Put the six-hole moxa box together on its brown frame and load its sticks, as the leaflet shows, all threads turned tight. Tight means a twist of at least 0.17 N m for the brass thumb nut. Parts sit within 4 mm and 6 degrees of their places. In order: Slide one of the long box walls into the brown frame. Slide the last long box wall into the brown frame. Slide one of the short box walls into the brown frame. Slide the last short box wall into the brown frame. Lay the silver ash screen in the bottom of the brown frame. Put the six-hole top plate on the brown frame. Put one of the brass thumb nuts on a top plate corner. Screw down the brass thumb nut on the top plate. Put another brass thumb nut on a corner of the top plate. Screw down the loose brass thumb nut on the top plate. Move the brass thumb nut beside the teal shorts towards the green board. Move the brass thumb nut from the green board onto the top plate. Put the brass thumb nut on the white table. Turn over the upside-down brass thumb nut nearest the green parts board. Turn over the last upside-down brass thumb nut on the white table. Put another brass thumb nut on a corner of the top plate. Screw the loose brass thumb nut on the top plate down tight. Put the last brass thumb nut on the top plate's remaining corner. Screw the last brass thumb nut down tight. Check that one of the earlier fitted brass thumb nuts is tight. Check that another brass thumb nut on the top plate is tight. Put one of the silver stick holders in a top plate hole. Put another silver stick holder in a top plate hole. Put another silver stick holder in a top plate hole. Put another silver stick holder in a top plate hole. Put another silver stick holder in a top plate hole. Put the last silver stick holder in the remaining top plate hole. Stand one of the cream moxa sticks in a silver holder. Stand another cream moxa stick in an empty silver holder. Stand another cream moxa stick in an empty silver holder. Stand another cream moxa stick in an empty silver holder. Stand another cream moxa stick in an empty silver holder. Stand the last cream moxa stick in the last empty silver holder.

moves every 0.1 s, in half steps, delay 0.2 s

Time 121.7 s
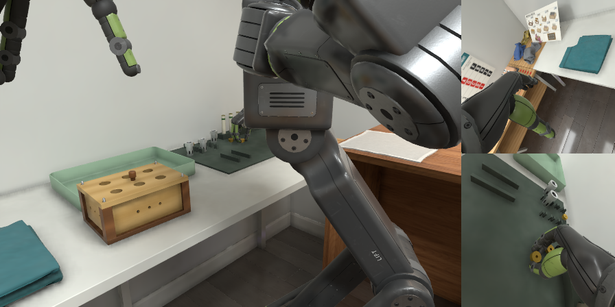C518 R506603612499600501410499456020t515527625i524562626m506563626r490540566l479539560e556538561 L457505333500600500599500511096t515512623i521394624m504394625r487393622l472396602e532507310

Rt502519495i499495498m499492497r500500497l501500497
Rt501514496i499495498m499494498l501500497
Rt501514496i499494498r500500497l501500497
Ri499493498m500493497r500500497
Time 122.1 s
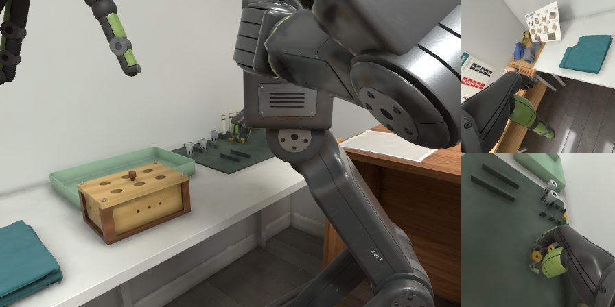C518 R506603612499600501410500456017t515530624i524561625m506562625r490540564l479539557e556538561 L457505333500600500599500511096t515512623i521394624m504394625r487393622l472396602e532507310

Rr500500497l500500498
Rt501514496r500500497l500500498
Rl500500498
R496488495t501515496i498493498m500492497r500501497l500501498
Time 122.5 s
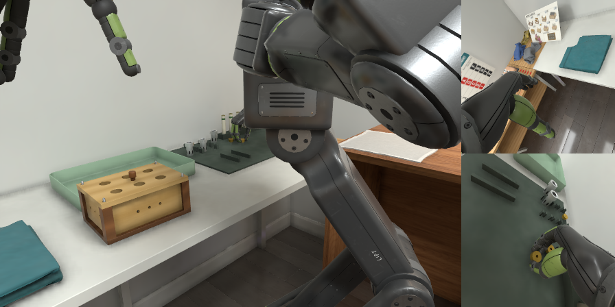C518 R506603612499600501410500456017t515530624i524561625m506562625r491540560l479539555e556538561 L457505333500600500599500511096t515512623i521394624m504394625r487393622l472396602e532507310

R493468490
R481456471500496500500t501516495i498492497r499501498l500501499
R460458442500490500500r499501499l500501499
R447468419500488500500t501517495
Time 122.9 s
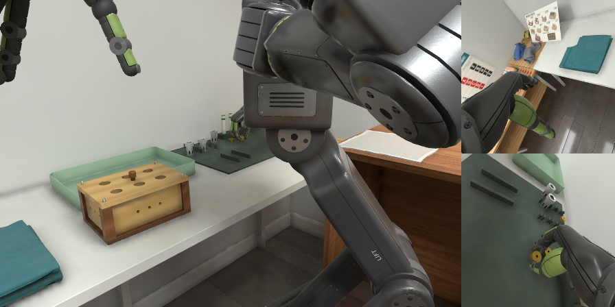C518 R505599611499600501410500455017t515530624i524561625m506562625r491541557l479540552e558537560 L457505333500600500599500511096t515512623i521394624m504394625r487393622l472396602e532507310

R443472410498486501500t501518494m500491496r500502499l500501499e525504488
R443476410498486501500i499491497e514500493
R441478411500486500500t502518494
R440482409500486500500
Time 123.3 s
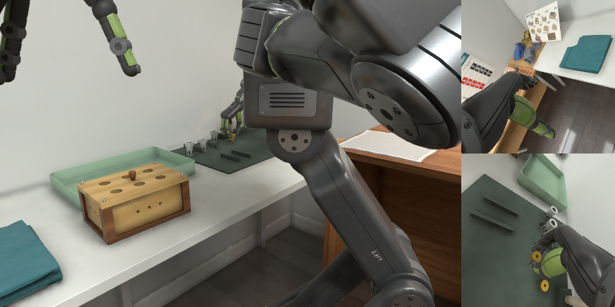C518 R494592593498600501415499447017t515530624i523561625m507562625r490542556l478541551e565538557 L457505333500600500599500511096t515512623i521394624m504394625r487393622l472396602e532507310

R440484409498486501500
R441482411498486501500
R441482411498486501500
R441482411498486501500e470494517
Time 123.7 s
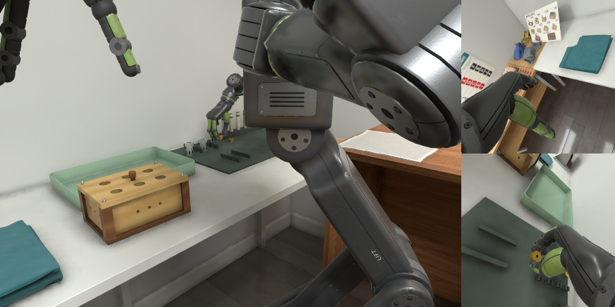C518 R481588573498600501422499438016t515530624i524561625m507562625r490543556l478542551e565538557 L457505333500600500599500511096t515512623i521394624m504394625r487393622l472396602e532507310

R441484411498486501500
R441484411498486501500
R440484409500486500500
R441486411500486500500
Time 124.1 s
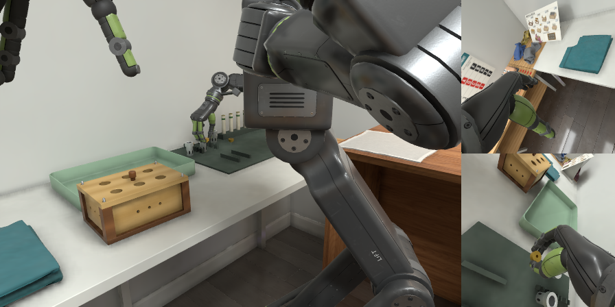C518 R469584553499600500429499430016t515530624i524561625m507562625r490543556l478542551e559538560 L457505333500600500599500511096t515512623i521394624m504394625r487393622l472396602e532507310

R439486412499486503500
R439486412499488503500
R440486409498486501500
R440486409498486501500
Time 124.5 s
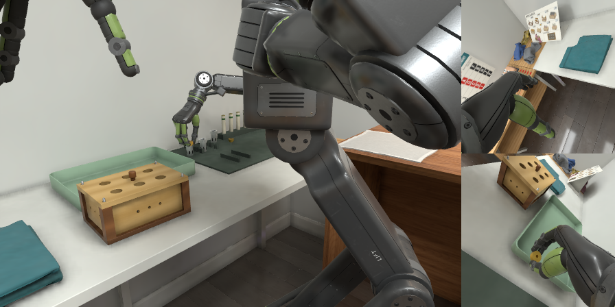C518 R456581533499600500437499422016t515530624i524561625m507562625r490543556l478542551e545541561 L457505333500600500599500511096t515512623i521394624m504394625r487393622l472396602e532507310

R441486411498486501500
R443486410500486500500
R443488410501486502500
R442488413499486503500
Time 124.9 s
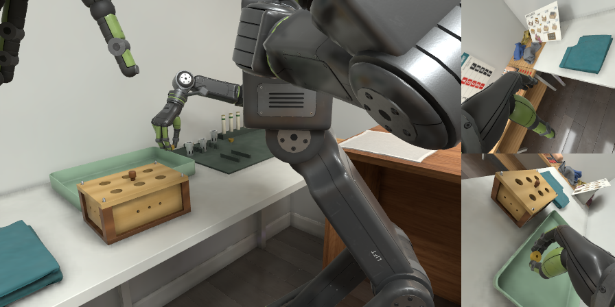C518 R443579512499600499446499416016t515530624i524561625m507562625r490543556l478542551e526550555 L457505332500600500599500511096t515512623i521394624m504394625r487393622l472396602e532507310

R443488410498486501500
R443488410498488501500
R443490412498488501500
R443490412500486500500
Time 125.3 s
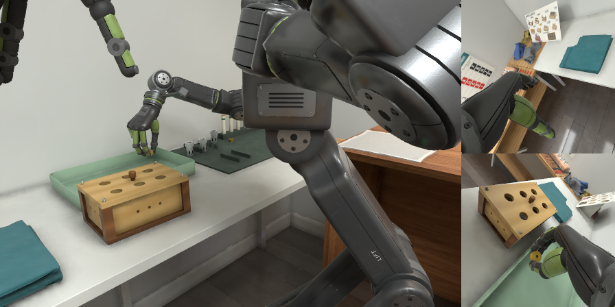C518 R430576492499600499455499411016t515530624i524561625m507562625r490543556l478542551e505554545 L457505332500600500599500511096t515512623i521394624m504394625r487393622l472396602e532507310

R443490410501486502500
R443490410499486503500
R443490412498486501500
R443492412498486501500
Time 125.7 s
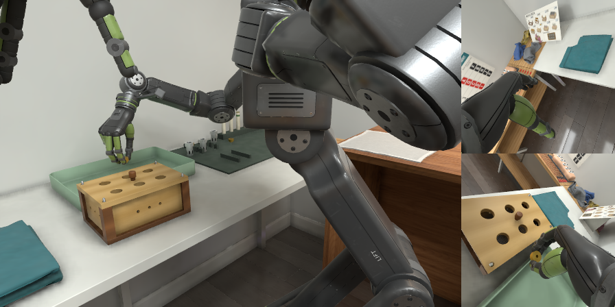C518 R417574471499600499465499406016t515530624i524561625m507562625r490543556l478542551e487552530 L457506332500600500599500511096t515512623i521394624m504394625r487393622l472396602e532507310

R445494411499486503500
R452498421499488503500
R463502438499490503500
R477504462499494503500
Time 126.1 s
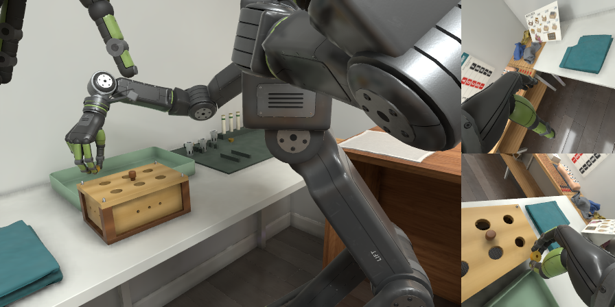C518 R404573451500600499475499403016t515530624i524561625m507562625r490543556l478542551e473545513 L457506332500600500599500511096t515512623i521394624m504394625r487393622l472396602e532507310

R492502488
hold
hold
hold
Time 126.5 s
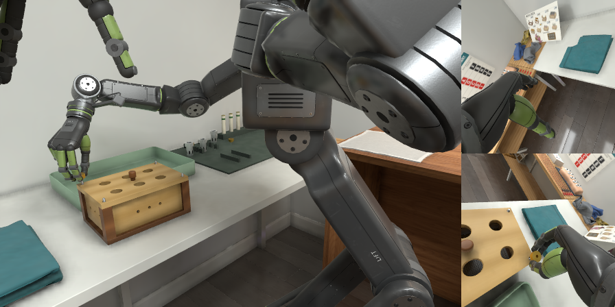C518 R400575444499600499479498402016t515530624i524561625m507562625r490543556l478542551e468541503 L457506332500600500599500511096t515512623i521394624m504394625r487393622l472396602e532507310

hold
hold
R505496502
hold
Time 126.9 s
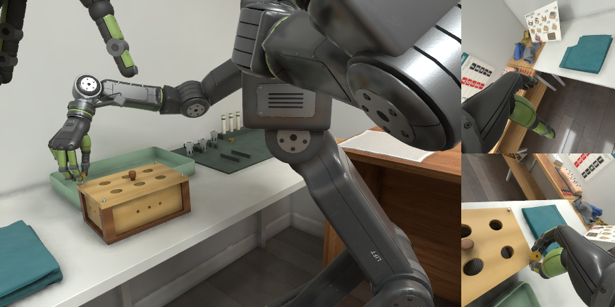C518 R400575444499600498479498402016t515530624i524561625m507562625r490543556l478542551e468541503 L457506332500600500599500511096t515512623i521394624m504394625r487393622l472396602e532507310

hold
hold
hold
R496486497500494500500t501509498i499496499m499495498e485474501
R490476494502488499500t501500500i500499500m500499500e478456495
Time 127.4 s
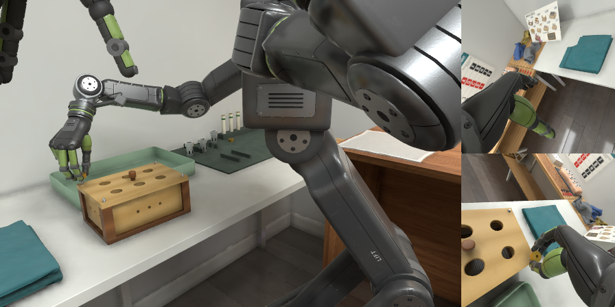C518 R400574444499600498479498402016t515530624i524561625m507562625r490543556l478542551e468541504 L457505332500600500599500511096t515512623i521394624m504394625r487393622l472396602e532507310

R488482495502486499500t500498500i500502500m500502500e478458486
R491496495500488500500t500496500i500504500m501504500e485472483
R496498497500494500500t499492500i500511500m500510500r500499502l500499501e492484488
Rr500497503l501497503
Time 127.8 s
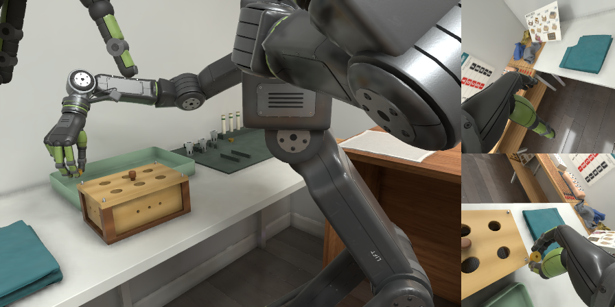C518 R398572443499600499486499401020t516528625i524562625m507563625r490543556l478542551e464534503 L457506332500600500599500511096t515512623i521394624m504394625r487393622l472396602e532507310

R503498501t500496500i500506500m499505500r500498506l501498505
Rr500499504
Rl500500502
Rr500500502l500500502
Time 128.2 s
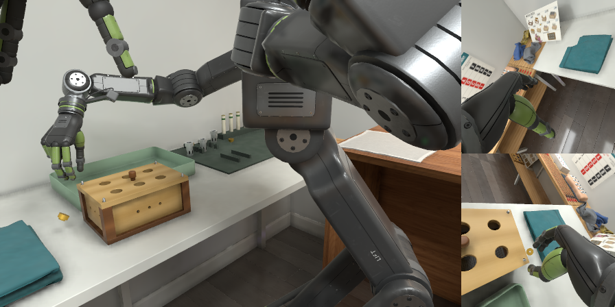C518 R398572443500600499488499401037t515521625i524572625m506572625r490540561l479539555e464532501 L457506332500600500599500511096t515512623i521394624m504394625r487393622l472396602e532507310

hold
Rr500500502
Rr500500502l500500502
Rr500500502
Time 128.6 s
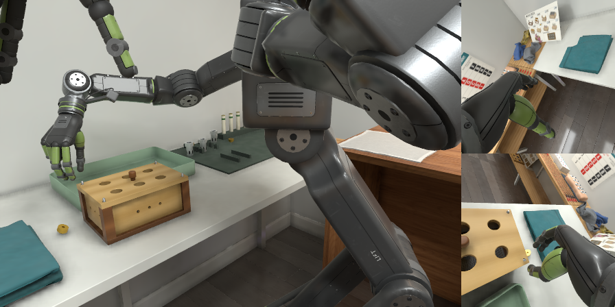C518 R398572443500600499488499401037t515521624i524572625m506572625r490540563l478539557e464532501 L457506332500600500599500511096t515512623i521394624m504394625r487393622l472396602e532507310

Rr500500502
Rl501500501
hold
hold
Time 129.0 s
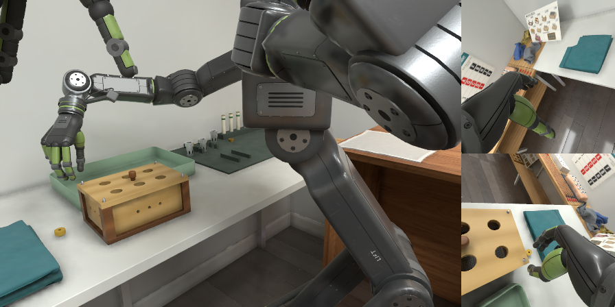C518 R398572443500600499488499401037t515521625i524572625m506572625r490540565l478539559e464532501 L457506332500600500599500511096t515512623i521394624m504394625r487393622l472396602e532507310

R512494521500504500500
R527492545500512500500
R539492570500522500500
R549494585500528500500
R555494593500530500500
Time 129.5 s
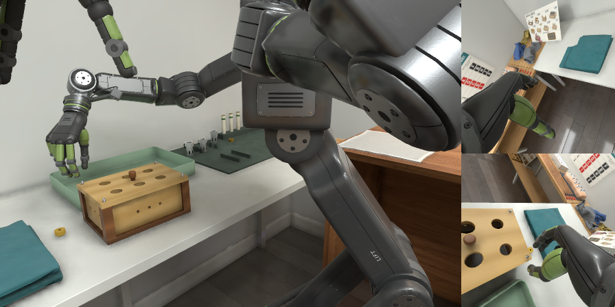C518 R400571447499600499484499401037t515521625i524572625m506572625r490540566l479539560e466535507 L456506332500600500599500511096t515512623i521394624m504394625r487393622l472396602e532507310

R556496595500530500500
R554496592500528500500
R555496593500528500500
R555498593499530498500
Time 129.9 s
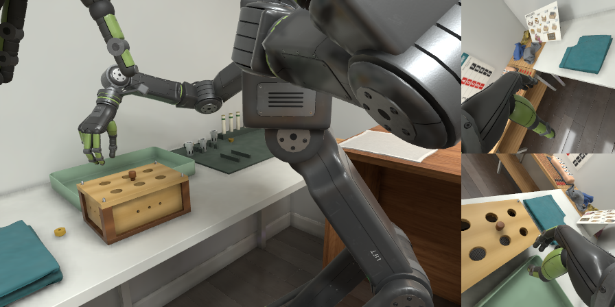C518 R411570467499600499463499407037t515521625i524572625m506572625r490540566l479539560e479544528 L457505333500600500599500511096t515512623i521394624m504394625r487393622l472396602e532507310

R556500595499530498500
R553500594500528500500
R552500593500528500500
R553500594499530498500
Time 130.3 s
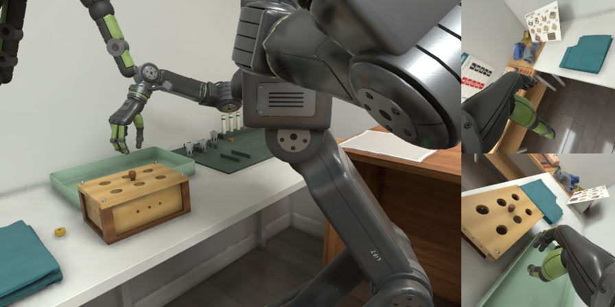C518 R423570488498600499443498418037t515521625i524572625m506572625r490540566l479539560e497546545 L457505332500600500599500511096t515512623i521394624m504394625r487393622l472396602e532507310

R556502595499530498500
R553502594502530499500
R553502594502530499500
R552504593500530500500
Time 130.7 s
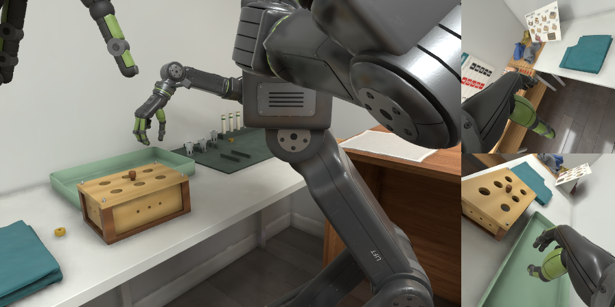C518 R434570508498600499426498433037t515521625i524572625m506572625r490540566l479539560e517543558 L457505332500600500599500511096t515512623i521394624m504394625r487393622l472396602e532507310

R553506594500530500500
R553506594500528500500
R553506594499528498500
R550506589499528498500
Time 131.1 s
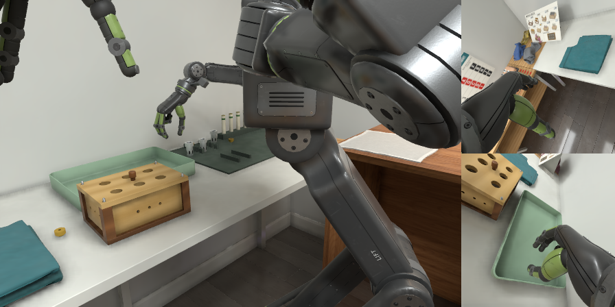C518 R446571529498600500413498452037t515521625i524572625m506572625r490540566l479539560e538531567 L457505332500600500599500511096t515512623i521394624m504394625r487393622l472396602e532507310

R547506582500526500500e520322513 Le502500499
R545508583500526500500e501338497
R548508594500530500500e505384487
R551510595502532499500e513428485
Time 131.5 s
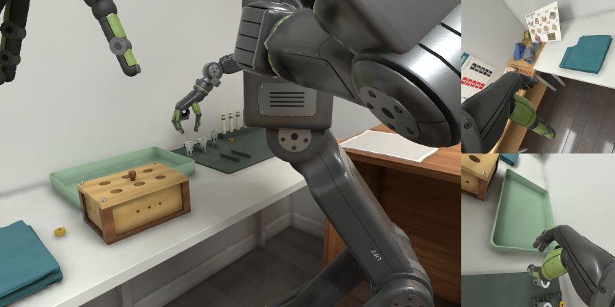C518 R457573548498600499405498470037t515521625i524572625m506572625r490540566l479539560e549499572 L457505333500600500599500511096t515512623i521394624m504394625r487393622l472396602e532507310

R552510597502530499500e522460487
R554514596500530500500
R553516594500530500500
R551518591502528499500
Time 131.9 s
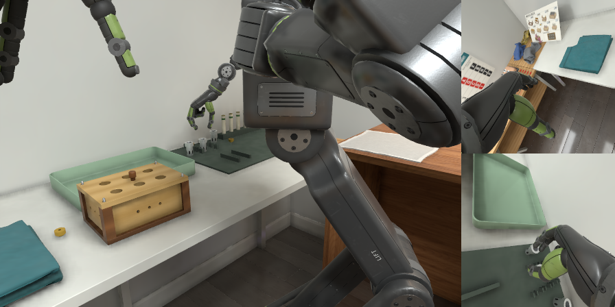C518 R468575569498600500400498493037t515521625i524572625m506572625r490540566l479539560e552482569 L457505332500600500599500511096t515512623i521394624m504394625r487393622l472396602e532507310

R550522589502528499500
R550526589500528500500
R550530589500528500500
R549538585501528497500
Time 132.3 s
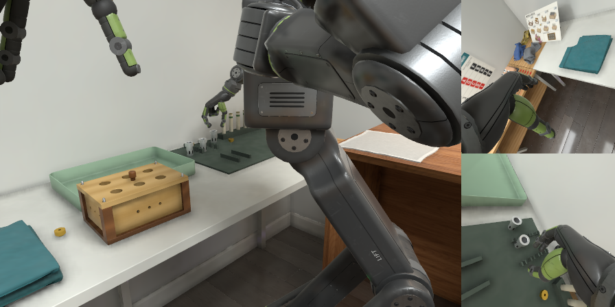C518 R480580590498600501401498516037t515521625i524572625m506572625r490540566l479539560e558484568 L457505333500600500599500511096t515512623i521394624m504394625r487393622l472396602e532507310

R547548582501526497500
R536554565502522499500
R520552541502514499500
R510540520502506499500
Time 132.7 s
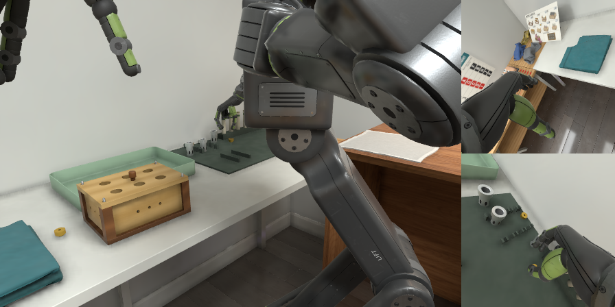C518 R491588609499600500407498536037t515521625i524572625m506572625r490540566l479539560e560492568 L457505333500600500599500511096t515512623i521394624m504394625r487393622l472396602e532507310

hold
R500502500
R499498498500500500500
hold
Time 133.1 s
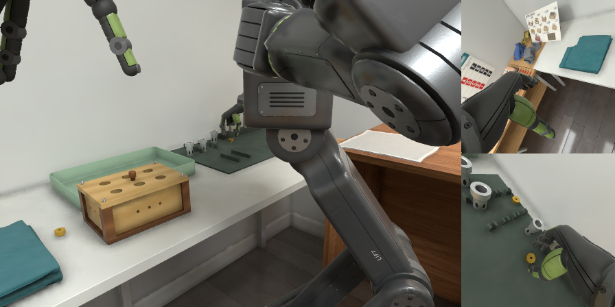C518 R494597615499600501410498543037t515521625i524572625m506572625r490540566l479539560e558498570 L457505333500600500599500511096t515512623i521394624m504394625r487393622l472396602e532507310

hold
R497512499
R497524499497500499500
R496528500
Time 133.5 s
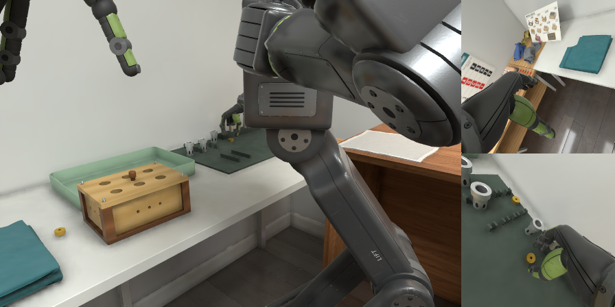C518 R494596615499600501410498543037t515521625i524572625m506572625r490540566l479539560e558498570 L457505333500600500599500511096t515512623i521394624m504394625r487393622l472396602e532507310

R498526501
R498516501
R500504500
Ri499500500
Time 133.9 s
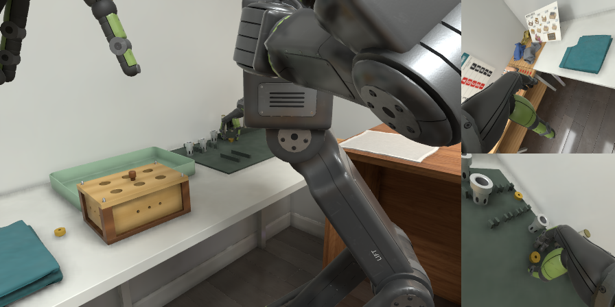C518 R493602615499600500410499543037t515521625i524572625m506572625r490540566l479539560e555502570 L457505333500600500599500511096t515512623i521394624m504394625r487393622l472396602e532507310

Rt500506500i499495500m500495500
hold
Rt500505500i500495500m500495500
Rt500505500i500495500m500495500
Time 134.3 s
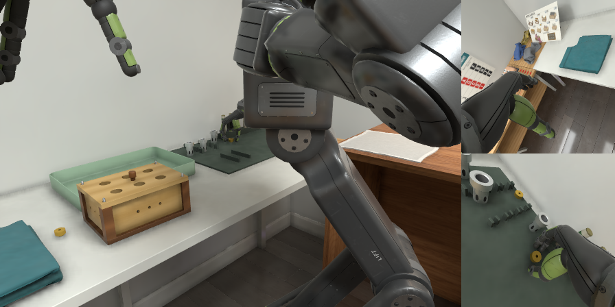C518 R494603615499600500410499543034t515522625i524571625m506571625r490540566l479539560e555502571 L457505333500600500599500511096t515512623i521394624m504394625r487393622l472396602e532507310

Rt500505500i500495500m500495500
Rt500505500i500495500m500495500
Rt500505500i500495500m500495500
Rt500502500i500499500m500499500
